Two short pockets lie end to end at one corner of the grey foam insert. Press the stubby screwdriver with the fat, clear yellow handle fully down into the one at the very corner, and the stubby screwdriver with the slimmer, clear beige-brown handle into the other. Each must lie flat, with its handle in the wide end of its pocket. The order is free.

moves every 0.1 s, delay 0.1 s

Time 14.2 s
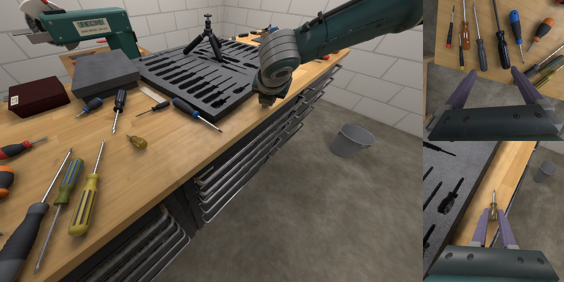C550 R548567350528577558590500457020e575492298 L399543233497600508538494592080e423486178

R500481500
R493472505500503500500
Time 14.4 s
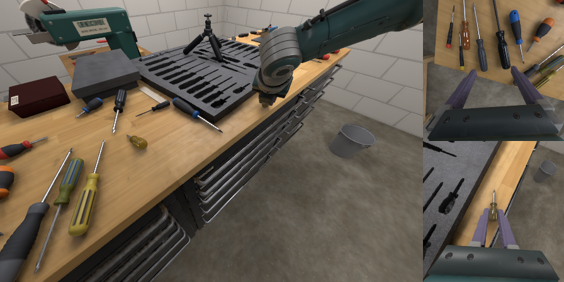C550 R548566350528577558590500457020e575492298 L399543233497600507538494592080e423486178

R480470512500509499500
R467478519500514500500
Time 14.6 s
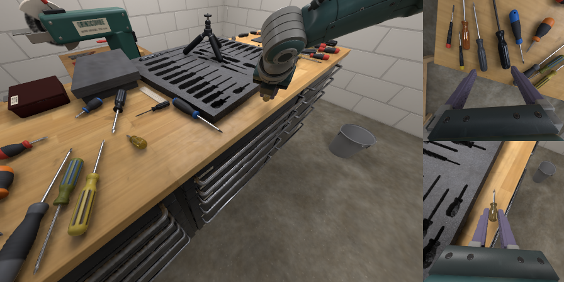C550 R546560351529577557589500455020e576489299 L399543233497600508538494592080e423486178

R461489522500516500500
R461499522501515500500
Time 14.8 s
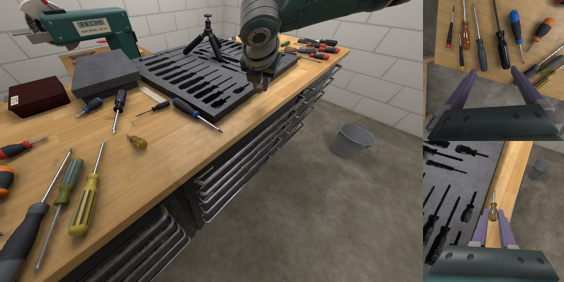C550 R540556355535577553584500445020e569491301 L399543233497600508538494592080e423486177

R466502518501513500500
R473502514501510500500
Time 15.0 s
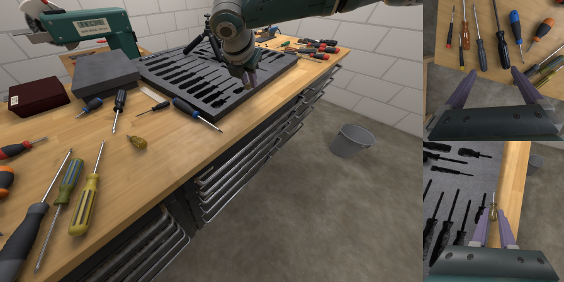C550 R532556359541577549578500437020e557493302 L399543233497600508538494592080e423486177

R485501508501506500500
R494500504
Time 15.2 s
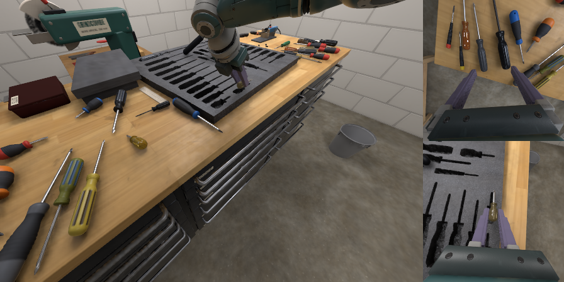C550 R527556362544577547573500432020e545494301 L399543233497600508538494592080e423486177

hold
hold
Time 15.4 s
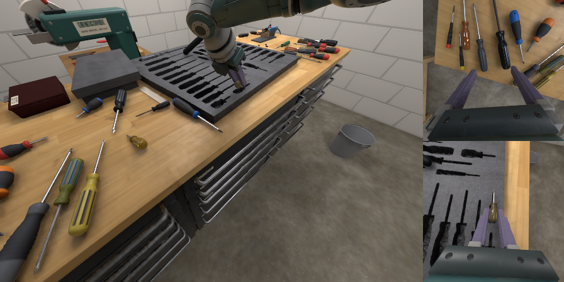C550 R527556362544577547573500431020e542493301 L399543233497600507538494592080e423486178

hold
R500507500500501500500
R500512500
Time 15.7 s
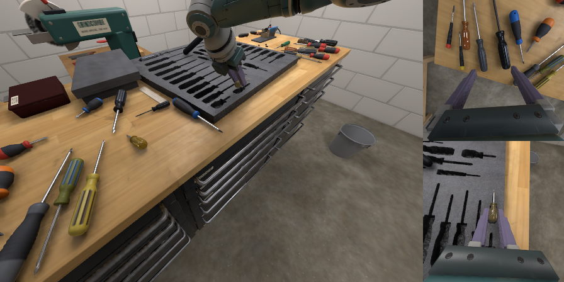C550 R527556362544577547573500431020e542493301 L399543233497600508538494592080e423486178

R499514500500501500500
R500511500
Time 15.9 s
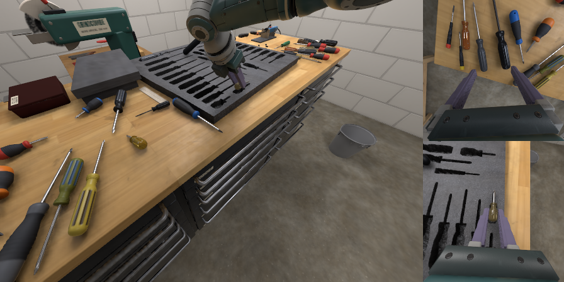C550 R527558362545577546572500431020e540494300 L399543233497600508538494592080e423486178

R500506500
hold
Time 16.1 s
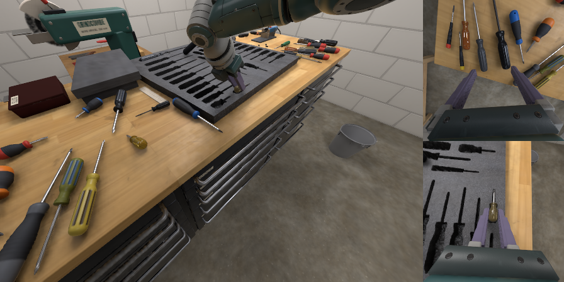C550 R527561362545577546572500430020e538495299 L399543233497600507538494592080e423486178

hold
R500500500500500500510
hold
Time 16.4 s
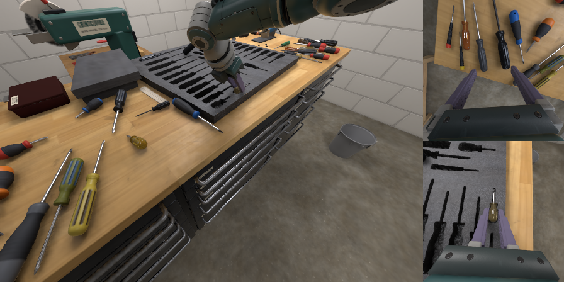C550 R527561362545577546572500431020e538495299 L399543233497600508538494592080e423486178

hold
hold
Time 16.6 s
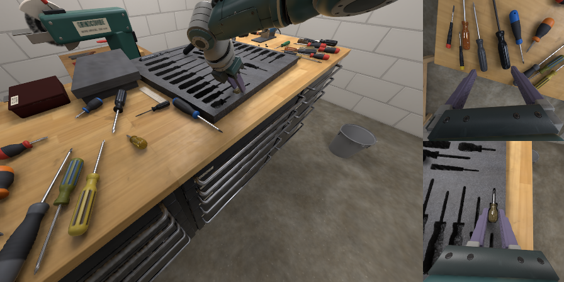C550 R527561362545577546572500431028e538495299 L399543233497600508538494592080e423486178

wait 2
R501495501500500500479
R501490502
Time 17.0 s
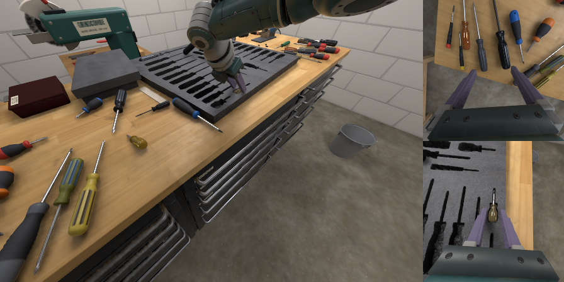C550 R527561362545577546572500431030e538495299 L399543233497600508538494592080e423486178

R501491502
hold
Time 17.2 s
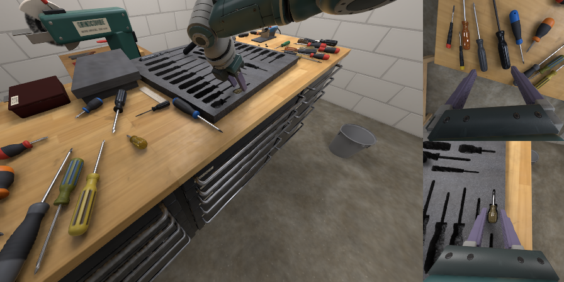C550 R527559363545576546572500431030e539494300 L399543233497600508538494592080e423486178

R501501500
R501504500
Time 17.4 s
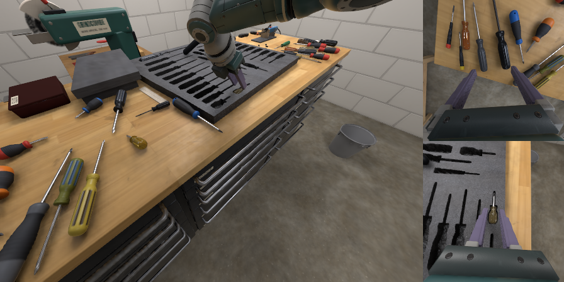C550 R527559363545577546572500431021e539494300 L399543233497600508538494592080e423486177

R500506500
R500506500
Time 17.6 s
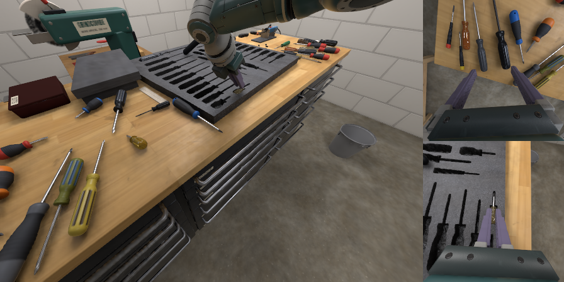C550 R527559363545577546572500431008e539494300 L399543233497600508538494592080e423486178

R499505500
R500505500
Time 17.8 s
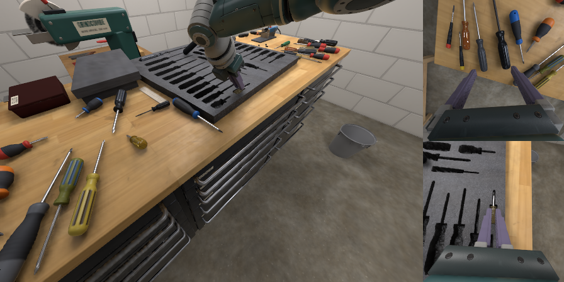C550 R527560363545577546572500430008e538495299 L399543233497600508538494592080e423486178

hold
R500504499
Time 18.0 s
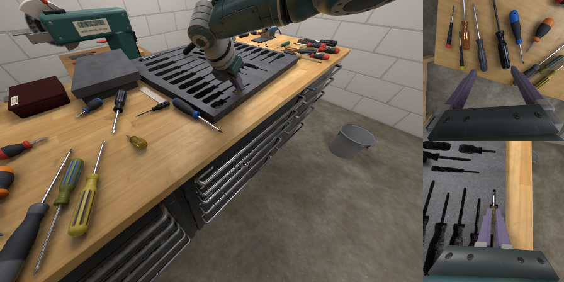C550 R527561363545576547572500430008e537495299 L399543233497600508538494592080e423486177

hold
hold
R500492499499500501540
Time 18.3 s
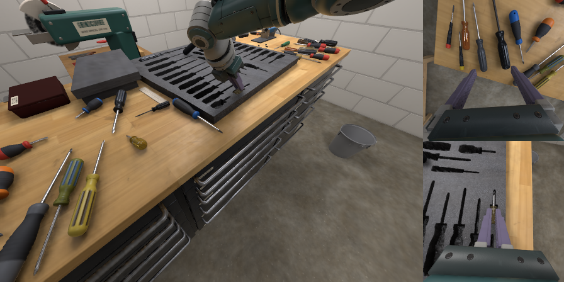C550 R527561363545576547572500430008e537495299 L399543233497600508538494592080e423486177

R498482497499499501500
R490478492500493500500
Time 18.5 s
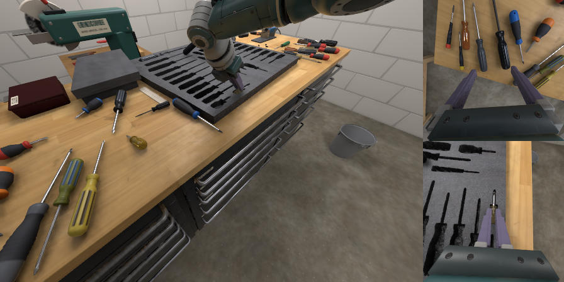C550 R527560363545577546572500431008e538495299 L399543233497600508538494592080e423486177

R480484485501486499500
R474493479501481499500
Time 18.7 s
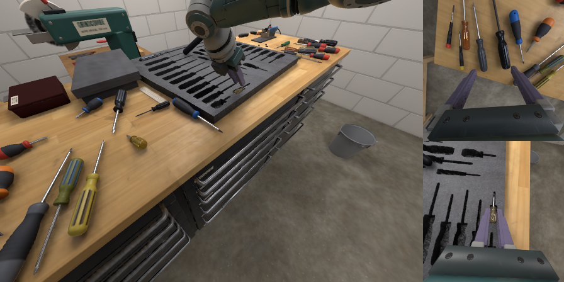C550 R525555362543577548574500433018e542493301 L399543233497600508538494592080e423486177

R472498478501480499500
R471501477500479499500
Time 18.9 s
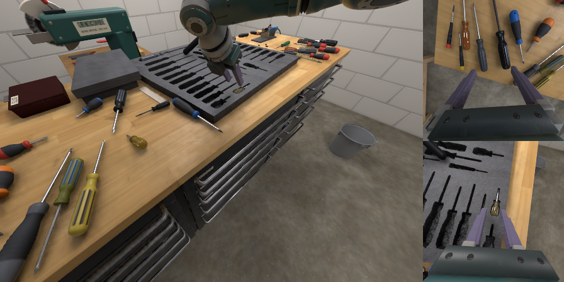C550 R521553358537576553582500442036e546494301 L399543233497600508538494592080e423486178

R472501478500479499500
R472501477501479500500
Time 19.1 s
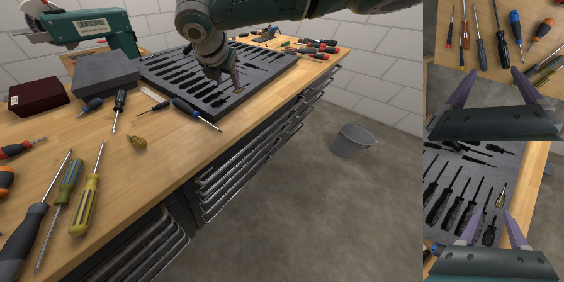C550 R515554353530575559589500455048e548495301 L399543233497600507538494592080e423486178

R471501478501480500500
R471501477501480500500
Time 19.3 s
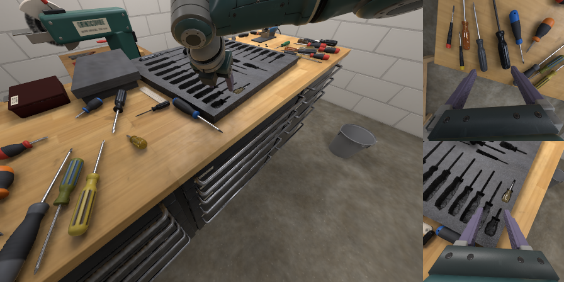C550 R509554349521575563595500468048e550496301 L399543233497600508538494592080e423486178

R471501478500479500500e501499501
R472500477501479500500
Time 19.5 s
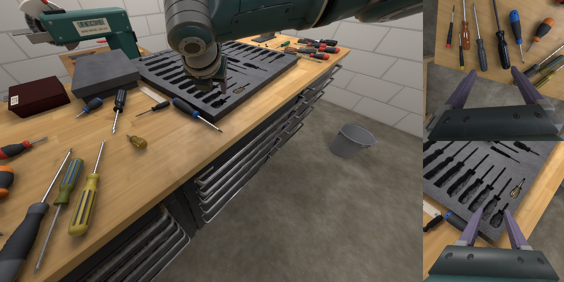C550 R504554344513574566598500481048e550496300 L399543233497600508538494592080e423486178

R472500478501480500500
R471501477500480500500
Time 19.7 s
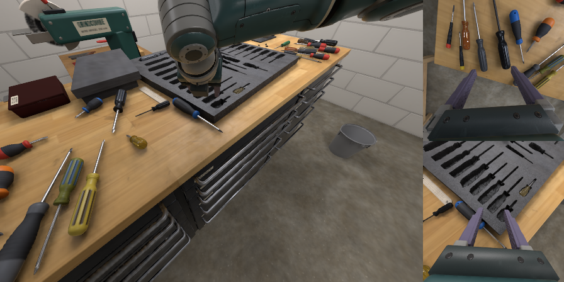C550 R498554340503574567600500496048e550496301 L399543233497600507538494592080e423486178

R471501477500480500500
R471500477501479501500
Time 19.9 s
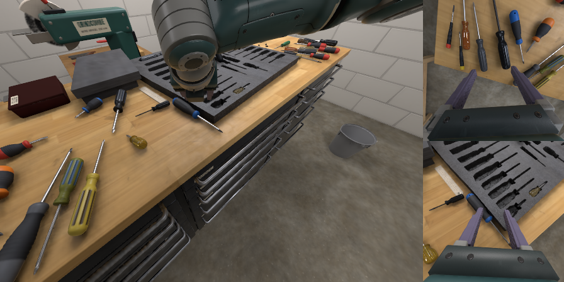C550 R492554335494574567600500509048e550496300 L399543233497600507538494592080e423486178

R471500477501479501500
R471501477501479500500
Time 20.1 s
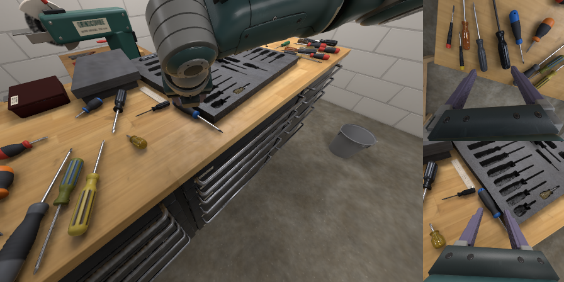C550 R487554331484573566597500523048e549497300 L399543233497600508538494592080e423486178

R470500477501479500500
R471501476500479501500
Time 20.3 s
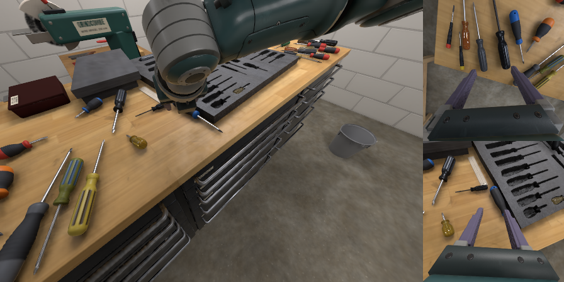C550 R481554326475573564593500537048e549497300 L399543233497600508538494592080e423486178

R472500477500480501500
R472500476500480501500
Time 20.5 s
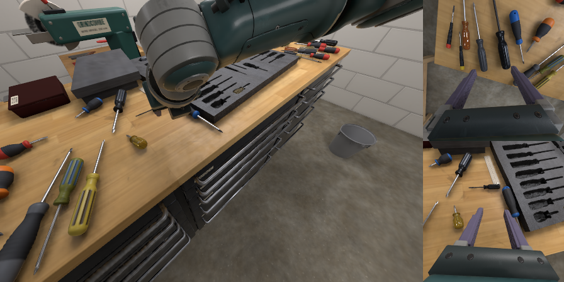C550 R475554322466572560587500549048e548497300 L399543233497600507538494592080e423486178

R471500477501480501500
R472501476501479501500
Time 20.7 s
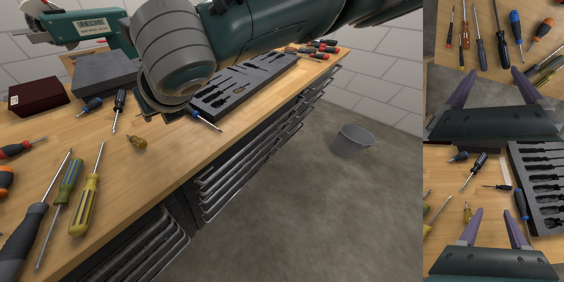C550 R470554317458572555580500561048e546497300 L399543233497600508538494592080e423486178

R473501478501480501500
R478500481500483501500
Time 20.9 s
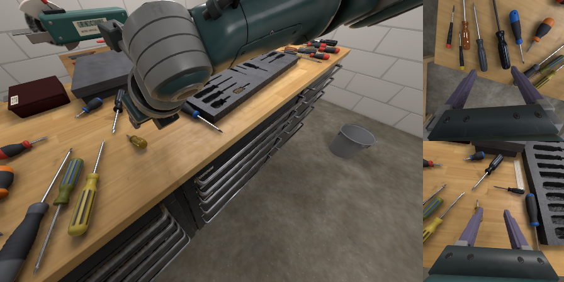C550 R464554313450571550570500571048e545497300 L399543233497600507538494592080e423486178

R484500487500488501500
R492500493
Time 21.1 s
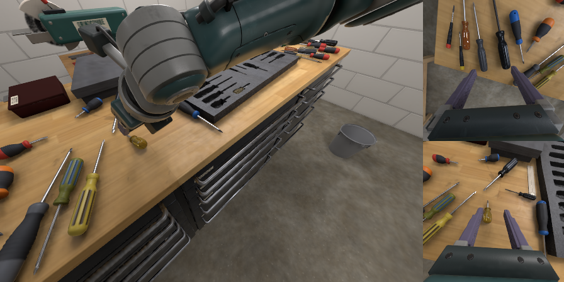C550 R459554308444571543561500579048e543497299 L399543233497600507538494592080e423486178

R497500497500498500500
hold
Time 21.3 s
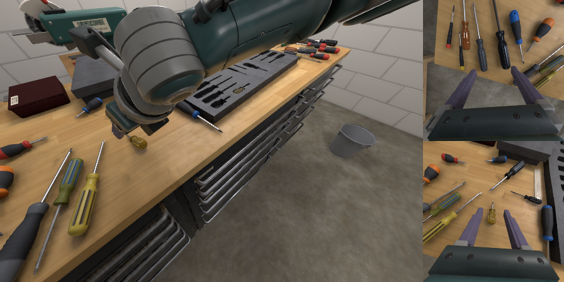C550 R457554307442571541557500582048e543496299 L399543233497600508538494592080e423486178

hold
hold
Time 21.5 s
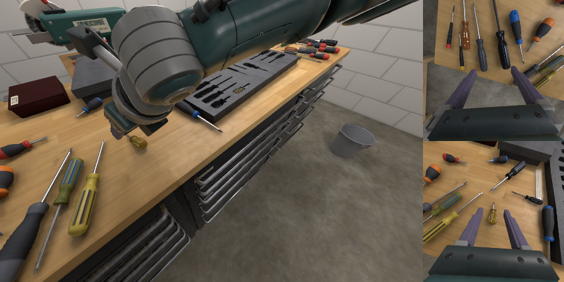C550 R457554307442571540557500582048e543496299 L399543233497600508538494592080e423486178

R500507500500500500490
R500515501
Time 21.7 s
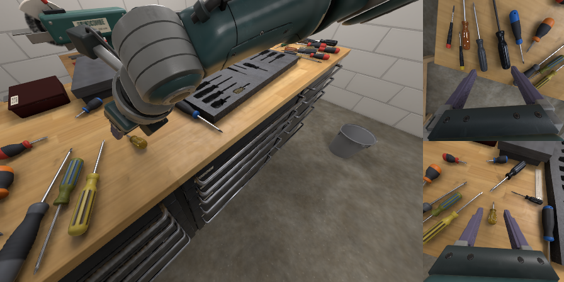C550 R457554307442571540557500582048e543496299 L399543233497600508538494592080e423486178

R500522500
R500523500
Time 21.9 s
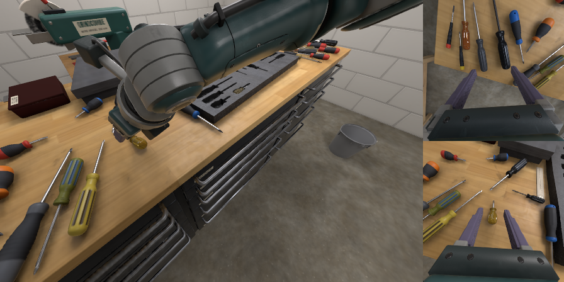C550 R457558307442571540557500582048e543497299 L399543233497600508538494592080e423486178

R500521501
R500519501
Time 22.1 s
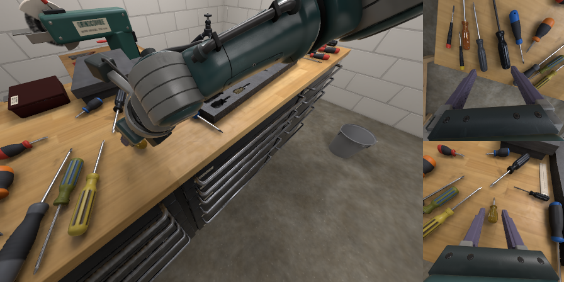C550 R457562307442571540557500582038e542499297 L399543233497600507538494592080e423486178

R500511500
hold
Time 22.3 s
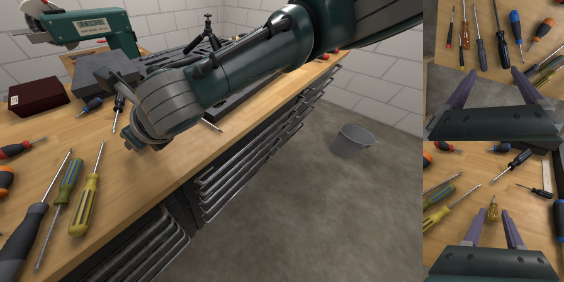C550 R457566307442571540557500582038e541501296 L399543233497600508538494592080e423486178

R500500500
hold
hold
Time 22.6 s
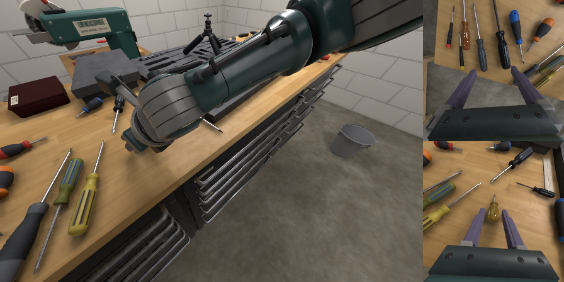C550 R457566307442571540557500582038e541502296 L399543233497600508538494592080e423486178

R500500500500500500482
hold
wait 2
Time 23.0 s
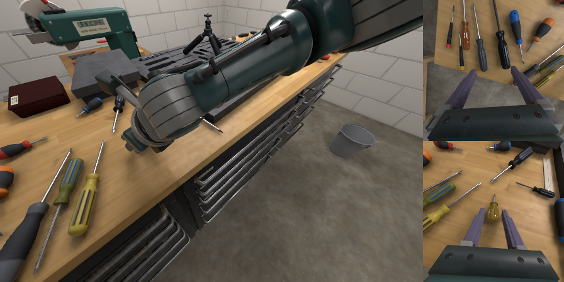C550 R457566307442571540557500582038e541502296 L399543233497600508538494592080e423486178

hold
hold
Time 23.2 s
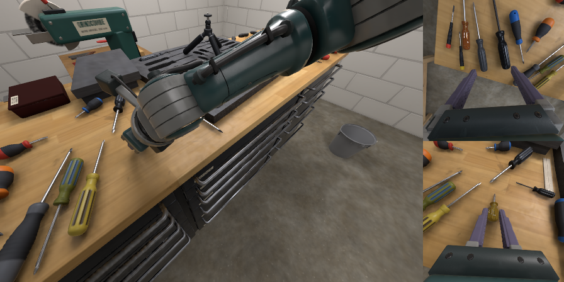C550 R457566307442571540557500582025e541502296 L399543233497600508538494592080e423486178

R500494500
R500482500500500500494
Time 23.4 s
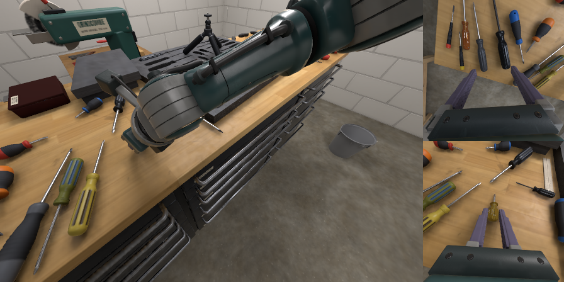C550 R457566307442571540557500582025e541502296 L399543233497600508538494592080e423486178

R503472503500503500500
R509469508500509500500
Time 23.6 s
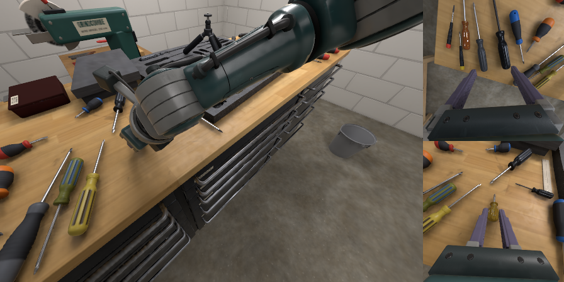C550 R457564307442571540557500582025e542500297 L399543233497600508538494592080e423486178

R515476512500515500500
R519488514500519500500
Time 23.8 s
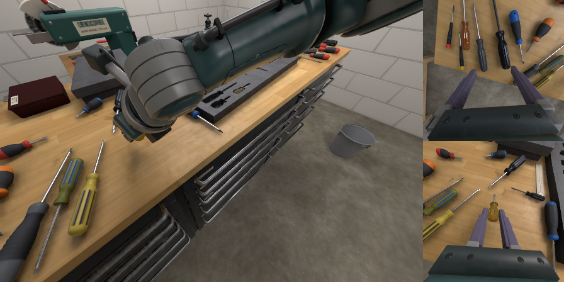C550 R459557308444571543560500580025e543498298 L399543233497600508538494592080e423486177

R520497515500521500500
R521501515500521500500
